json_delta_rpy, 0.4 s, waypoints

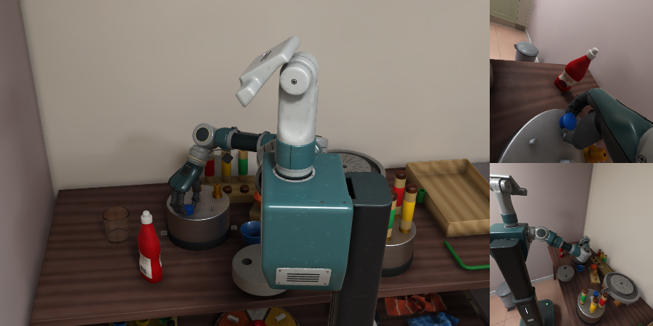R 323 -516 952, 0 0 -100, 66 75 0, 27, tips 15 24 124, 24 66 125, 6 67 125, -10 40 64, -21 39 57. Base. Camera 127 1001 2010, 1 -86 -51, -100 -2 1

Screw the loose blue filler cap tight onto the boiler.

{"arm": {"position": {"x": -0.4, "y": -0.4, "z": 0.3}, "rotation": {"roll": -0.1, "pitch": -0.3, "yaw": -50.3}, "grip": 0.13, "thumb": {"thumb_x": 1.6, "thumb_y": 18.0, "thumb_z": -4.9}, "index": {"index_x": -1.0, "index_y": -8.1, "index_z": -2.2}, "middle": {"middle_x": -0.5, "middle_y": -9.8, "middle_z": -4.1}, "ring": {"ring_x": 0.0, "ring_y": 0.1, "ring_z": -4.8}, "little": {"little_x": 0.1, "little_y": 0.1, "little_z": -3.0}}}
